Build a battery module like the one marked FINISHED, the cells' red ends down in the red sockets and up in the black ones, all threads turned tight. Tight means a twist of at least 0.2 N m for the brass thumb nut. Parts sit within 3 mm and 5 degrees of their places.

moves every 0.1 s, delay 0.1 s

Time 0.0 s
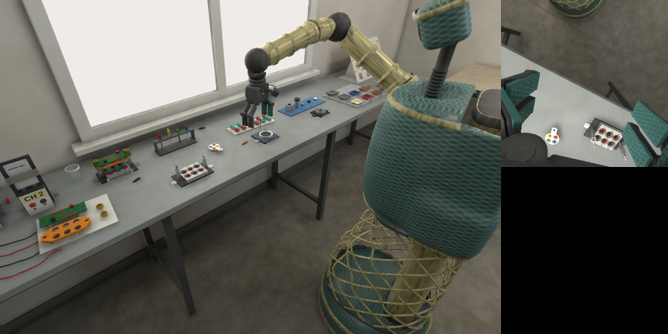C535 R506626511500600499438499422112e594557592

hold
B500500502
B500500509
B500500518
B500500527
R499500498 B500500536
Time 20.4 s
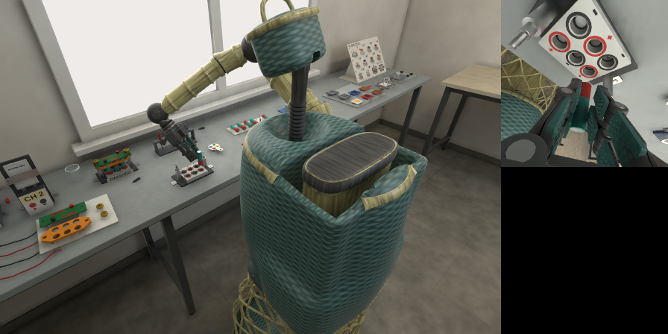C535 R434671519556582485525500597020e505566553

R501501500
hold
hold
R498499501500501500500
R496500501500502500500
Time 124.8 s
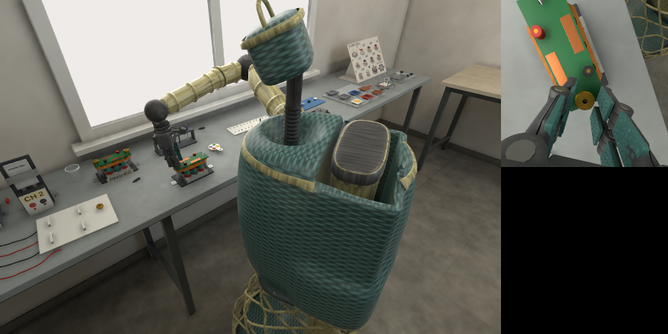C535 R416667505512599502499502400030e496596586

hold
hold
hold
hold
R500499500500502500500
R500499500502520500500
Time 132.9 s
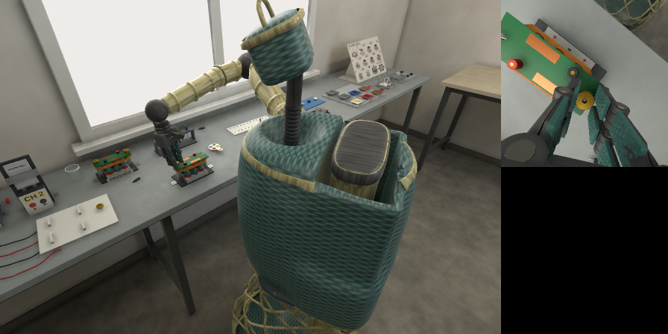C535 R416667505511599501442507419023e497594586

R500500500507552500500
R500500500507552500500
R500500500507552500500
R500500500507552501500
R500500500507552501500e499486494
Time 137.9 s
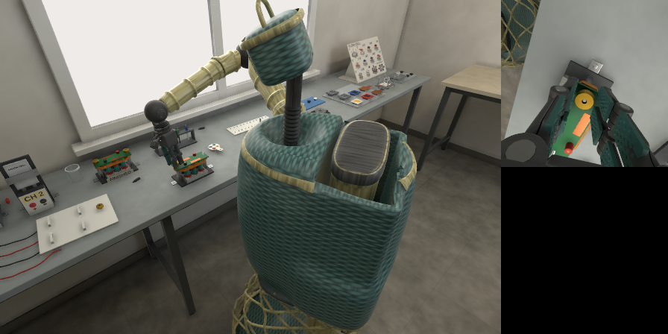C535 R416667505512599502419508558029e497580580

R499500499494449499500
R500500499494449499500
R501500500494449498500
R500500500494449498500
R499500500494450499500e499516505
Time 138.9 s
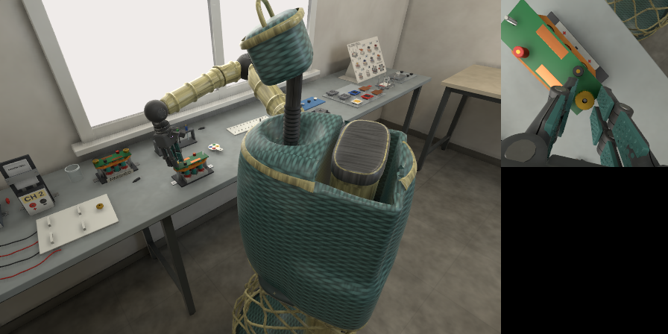C535 R416667505512599502475505403029e496595586

hold
R500499500500498500500
R500500499
R500500499500500500471
hold
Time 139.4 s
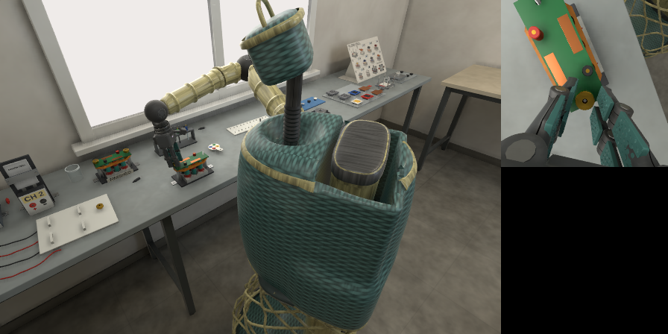C535 R416668505512599502496503400029e496596586

hold
hold
R500500500500502500500
R500500500502518501500e501500500
R500500500505538501500
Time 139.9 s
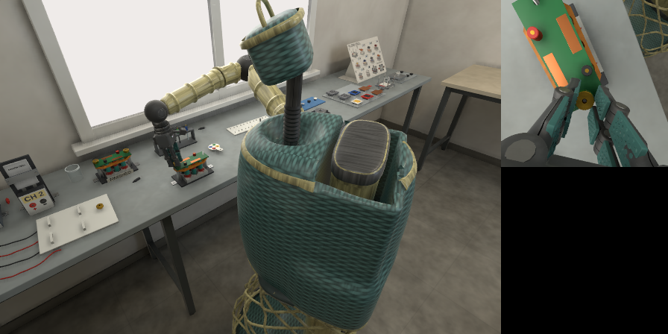C535 R416668505512599502492503400022e496596586

R500500500507549501500
R500500500507552501500
R500500500507553501500e500487496
R500500500507552501500
R500500500508552500500
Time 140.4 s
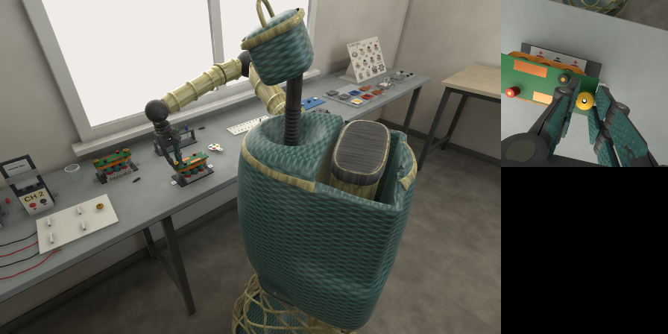C535 R416668505511599501415510448023e497591585

R500500500508552500500e498486494
R500500500507552501500
R500500500507552501500
R500500500507552501500
R500500500507552501500e500485494
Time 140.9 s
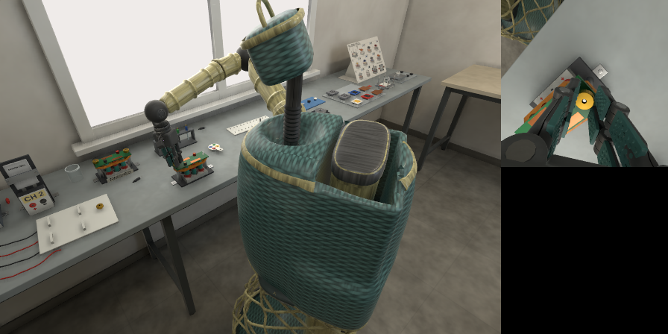C535 R416668505512599502415510552023e497582581

R500500500507552501500
R500500500507552502500
R500500500507552502500
R500499500507552502500e501484491
R500499500507552501500
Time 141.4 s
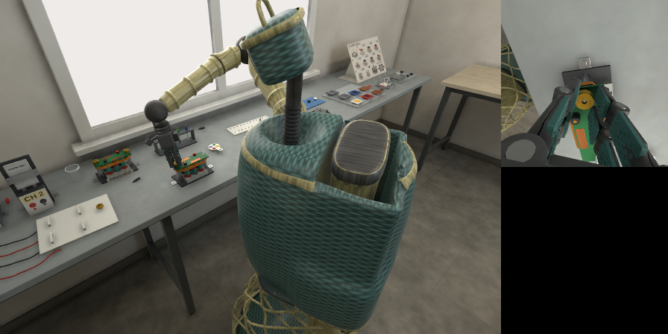C535 R416668505512599501487501599023e497575578

R500499500508551501500
R500499500508552501500
R500499500508553501500
R500499500508554501500e498478485
R500499500508555501500
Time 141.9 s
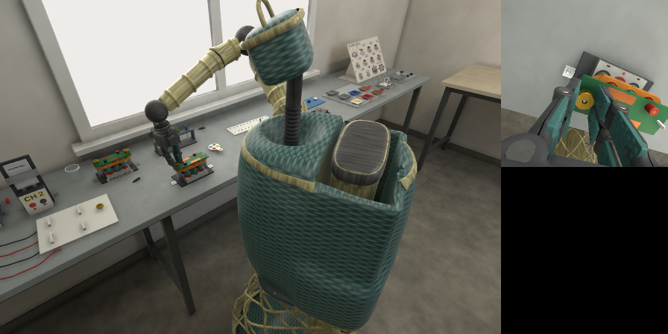C535 R416668505512599501576491564023e498564572

R500499500508555500500
R500499500508554500500
R500499500508554501500
R500499500508555501500
R500499500507552501500e497475474
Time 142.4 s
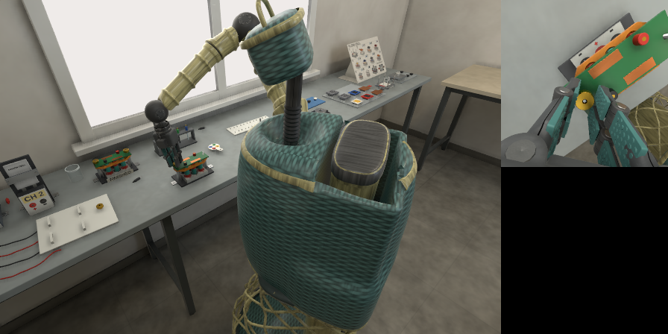C535 R416668505511599501594490466023e497551561

R499499500505534500500
R500499500502513500500
hold
hold
R499499499500499500510
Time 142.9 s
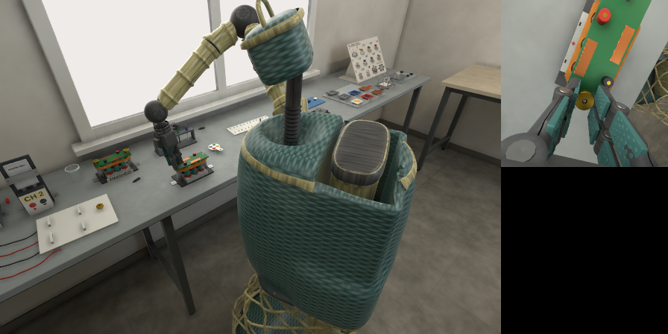C535 R416668505512599502572492431023e496544554

R500499500500499500506
hold
hold
R500500499499490500500
R499500499497470500500
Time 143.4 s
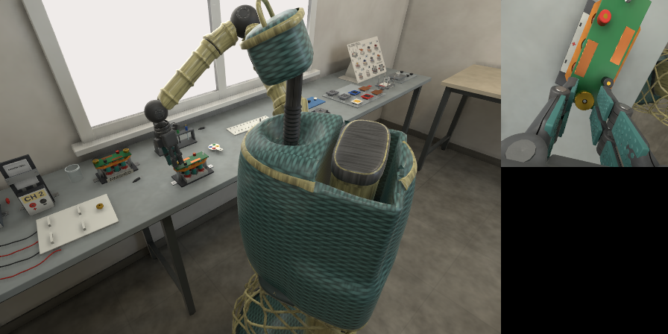C535 R416668505512599502576492436029e496544555

R499500500495455499500
R500500500494450498500
R500500499493449498500
R500500500493449499500e502527523
R501500500494450499500
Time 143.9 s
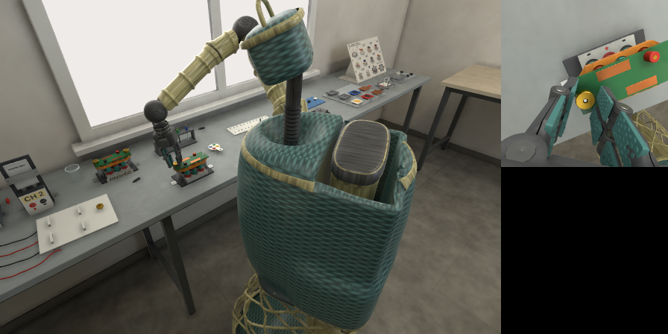C535 R416668505512599502598488513029e496554564

R501500500494450499500
R500500499494449499500
R500500500494449498500e500524515
R500500500494449498500
R500500500493449499500
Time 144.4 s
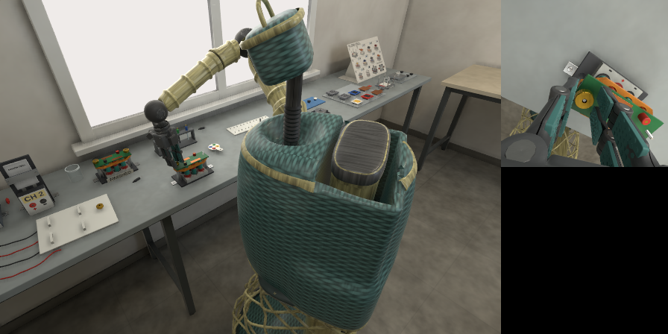C535 R416668505512599502545492589029e497567573

R500500499493450499500
R500500499494449498500
R499500500494449498500
R500500499494449499500e499519509
R501500499494449499500
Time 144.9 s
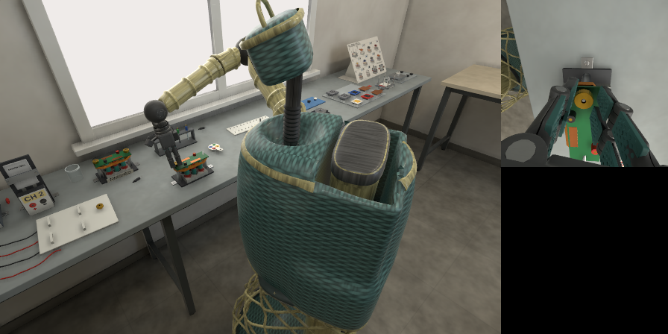C535 R416668505512599502452504588029e497576579

R501500500494450499500
R500500500494449498500
R499500500494449498500
R499500499494449498500e499517507
R500500499494449499500
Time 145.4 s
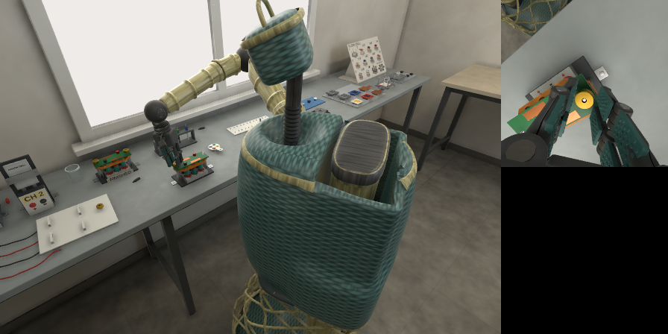C535 R416668505512599502401512510029e497585582

R501501500493449499500
R500500500494449498500
R500500499494449498500
R499499499494449499500e499514504
R500500500494449499500
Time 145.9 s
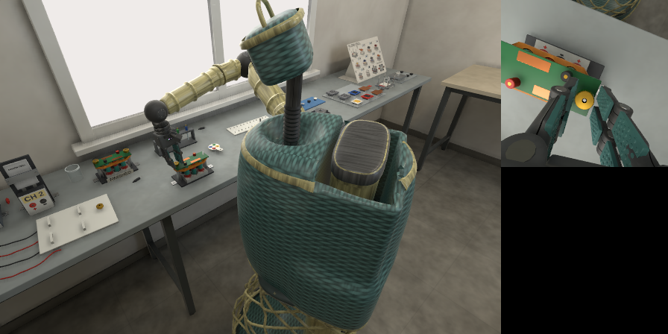C535 R416668505512599502444508418029e496594585

R501500500494449498500
R500500499495459498500
R500500499498479499500
R500500500
hold
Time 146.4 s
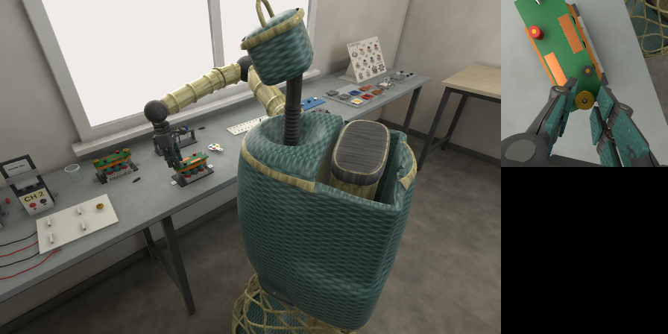C535 R416668505512599502498503400029e496597586

hold
R500500499500500500471
hold
hold
hold
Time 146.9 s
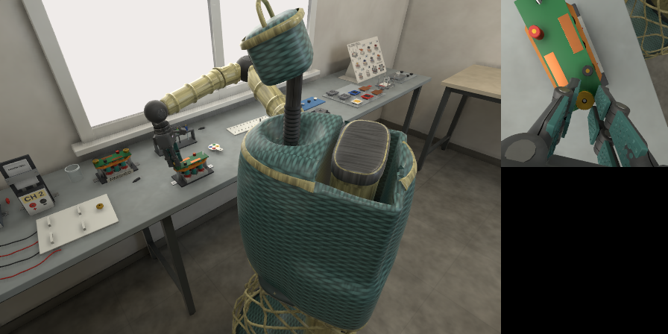C535 R416668505512599502498503400023e496597586

R500500500501510501500
R500500500503531501500e502496500
R500500500506546501500
R500500500507551501500
R500500500508552501500e500487496
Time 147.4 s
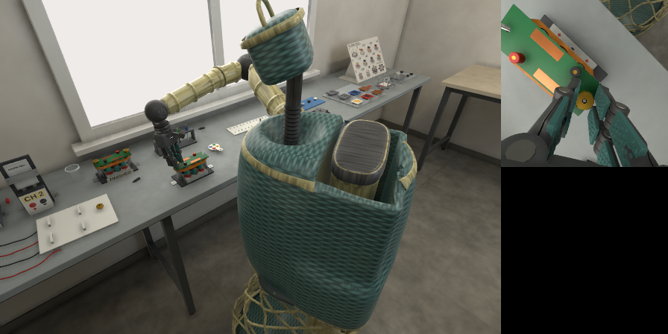C535 R416668505512599501450507414022e497595586

R500500500508553501500
R500500500507552501500
R500500500507552501500
R500499500507552500500e498487494
R500499500507551500500
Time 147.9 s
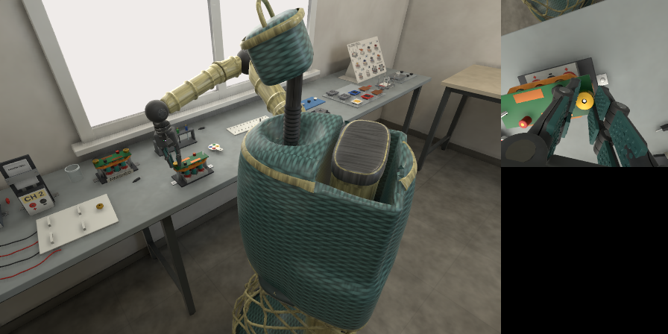C535 R416668505511599501401511496022e497588584

R500499500507552501500
R500499500507552501500
R500499500507552501500e499485493
R500499500507552501500
R500499500507552502500
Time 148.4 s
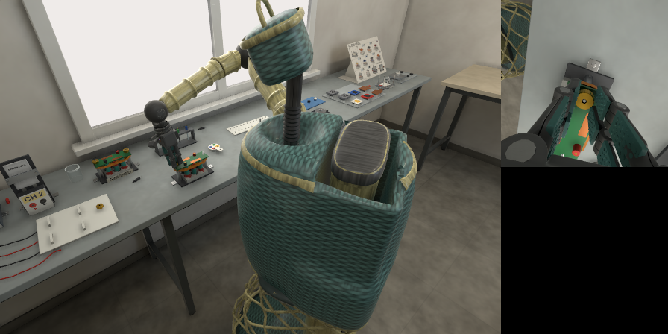C535 R416668505512599501442506581022e497580580

R500499500508552502500
R500499500508552501500e499482490
R500499500507552501500
R500500500507553501500
R500499500507553501500
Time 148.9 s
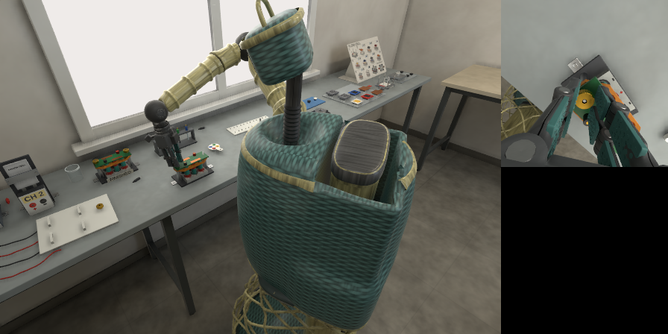C535 R416668505512599501534495594023e497571576

R500499500508554501500
R500500500508556501500e498477483
R499500500508556501500
R500499500508555501500
R500499500508556501500
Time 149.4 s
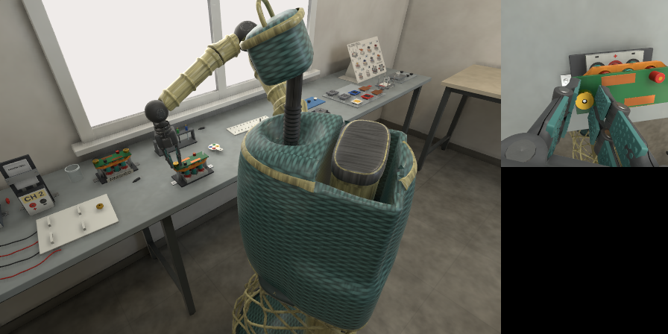C535 R416668505511599501597489521023e497559568

R500499501506546500500e498479482
R500499500503524500500
R500499500501509500500
hold
hold
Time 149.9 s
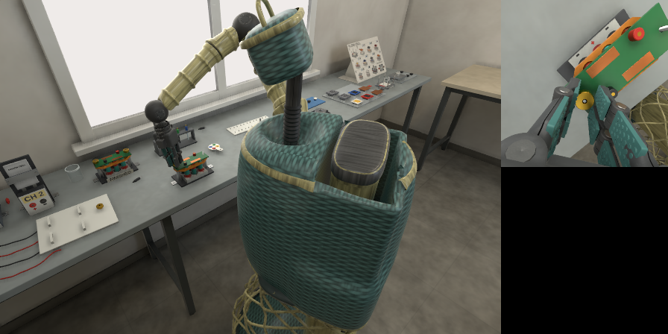C535 R416668505512599501594490468023e497551562

R500499500501507500500
R500499500502512500500
R499499500502510500500
hold
hold
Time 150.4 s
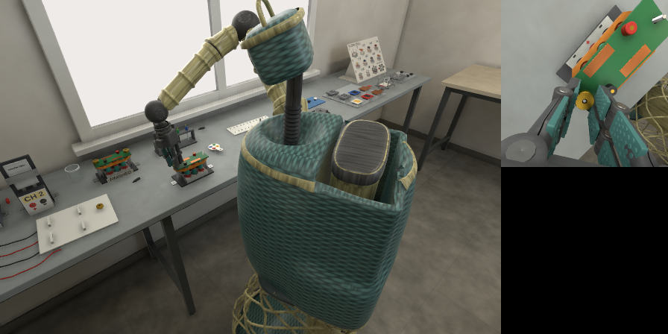C535 R416668505512599502590490458023e496549560

R500499500500501500510
R499499499
hold
hold
R500498500
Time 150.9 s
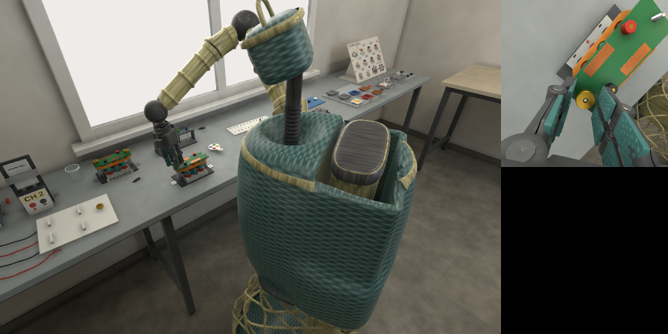C535 R416668505512599502590490457033e496549559

R500490500
R498481498500497500500
R487481491500485500500
R474486482499472501500
R464495477499464501500e470514493
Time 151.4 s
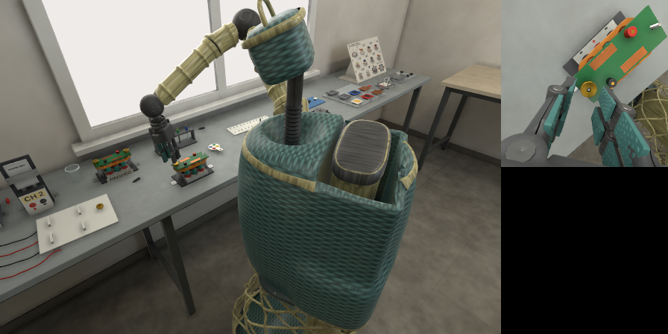C535 R412661502511599503595491471033e496547558

R462500475499461501500e465518492
R462502474498459501500e464519491
R462501474498459501500e466519491
R461501473498458501500
R461501473498458501500
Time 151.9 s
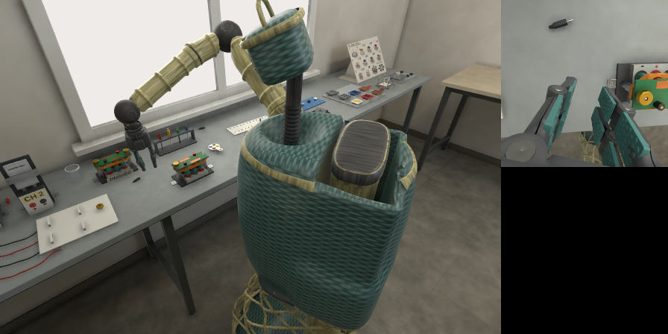C535 R391660489506600507589492544033e478556554

R460501473498458501500
R461501473497458501500
R461503473497459501500
R462506474498459501500
R463510476498459500500
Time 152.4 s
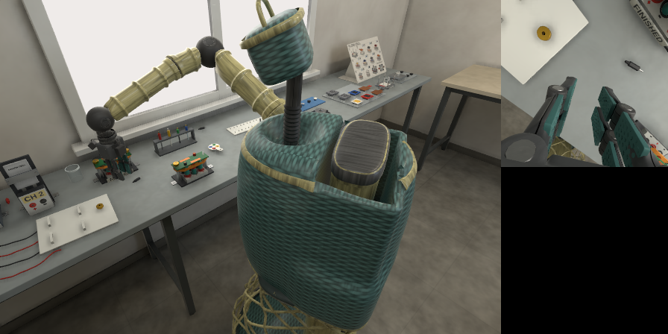C535 R367662474500600504524496597033e457571545

R465514477498458500500
R467520478498459500500
R469524479498461499500
R474525482499466499500
R479524486499473500500
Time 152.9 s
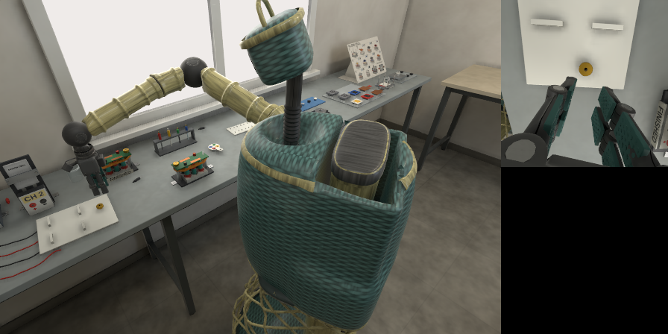C535 R351671464500600500458500591033e444585538

R488520492499484501500
R495517496500494501500
R500510498
R501503499500500500500
hold
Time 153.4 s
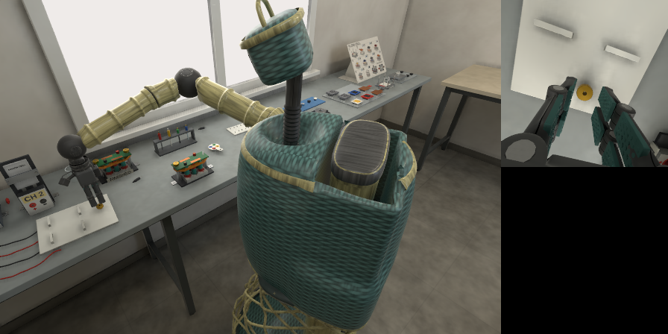C535 R346680461500600500440500580033e438594534

R500499500
R500501501
R500506501
R501512500
R501514500
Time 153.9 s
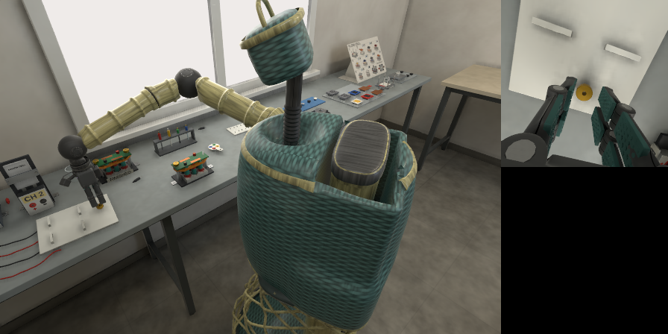C535 R346681461500600500440500580033e438594534

R500512500500499500500
R500509500
R501507500
R500504500
R500501500
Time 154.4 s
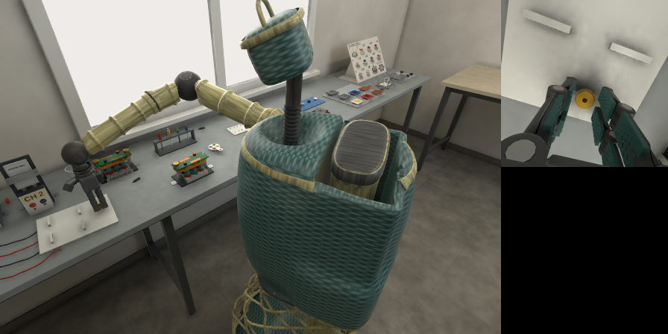C535 R346687461500600500439500580033e437597534

hold
hold
R500500500500500501467
hold
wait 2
R500498500
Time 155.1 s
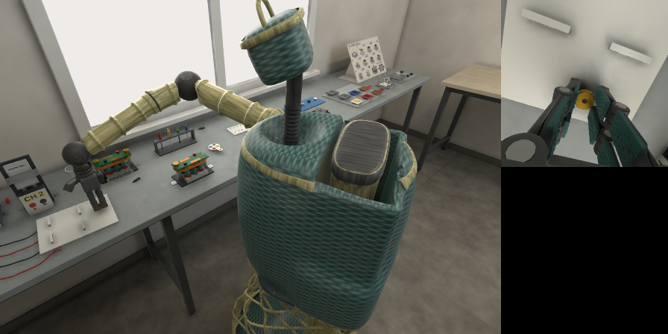C535 R346687461499600500439500580023e437597535

R500489500
R502478500500499500500
R509467505500491499500
R516461511500482499500
R523459518500475500500
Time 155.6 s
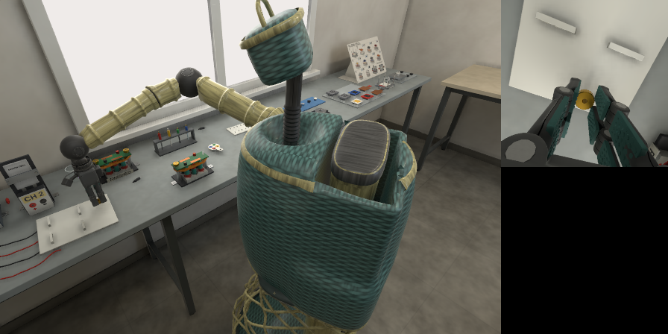C535 R348678462500600500435500576023e439593536

R529462521500468500500
R534467524500464499500
R538474527500463498500
R541482530500463499500e533502539
R543490531500463499500e535507540
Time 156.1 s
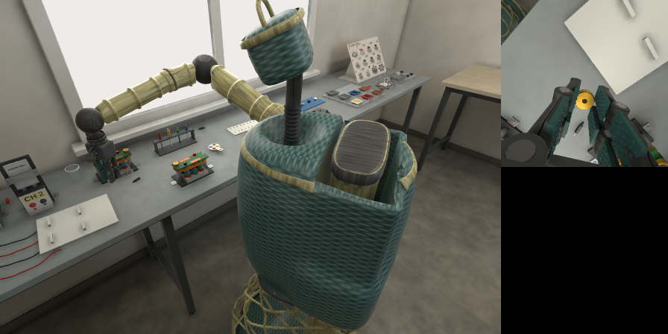C535 R367658475499600500402499520023e459586557

R545496533500464499500e537508539
R545499533500465498500e539509538
R544500532501465499500e539511535
R544501532501464499500
R545500532500464499500
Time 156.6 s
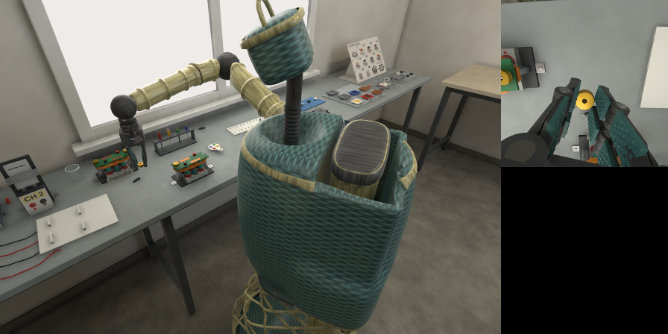C535 R389657490499600500408499460023e476590573

R545500532500465499500
R544500532500465499500
R544500532501465499500
R544499532501465499500e550517524
R544498531500465499500
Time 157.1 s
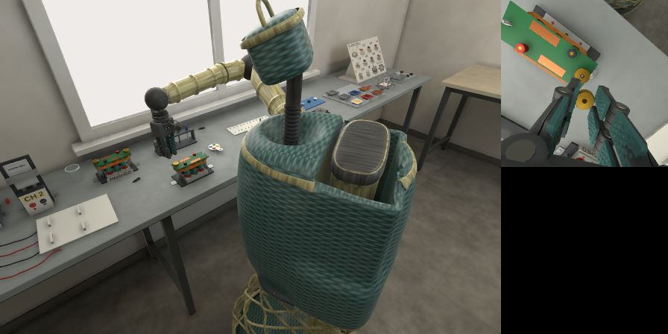C535 R413657507499600500453499412022e503596589

R543497531500465498500
R541494530500467499500
R536493525500471499500
R530495521501476499500
R520501514501483499500
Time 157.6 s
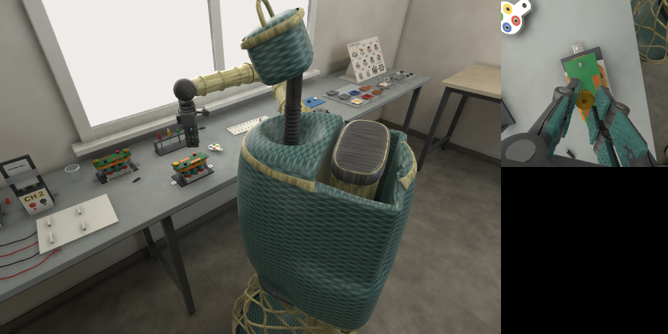C535 R436654523499600499513499401022e531604597

R511505508500490499500
R505504504
hold
hold
hold
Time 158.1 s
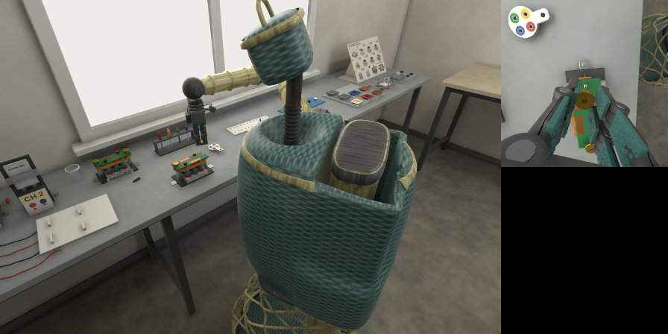C535 R442655527500600499530500405022e540607598

R501505499
R502511499
R501513499501499500500
R500512499
R499510499e500508502
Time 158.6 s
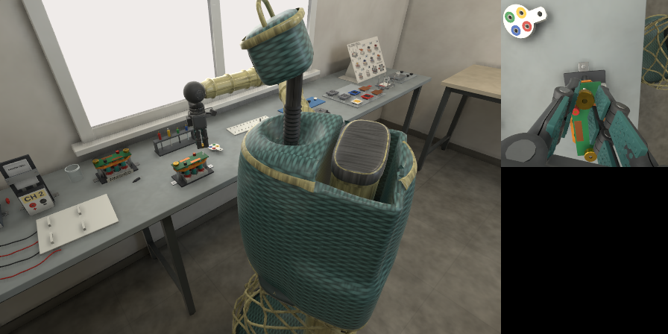C535 R443660527500600500531500405022e540608598

R500509499
R500507499
R499504499
R499502498
R500502499
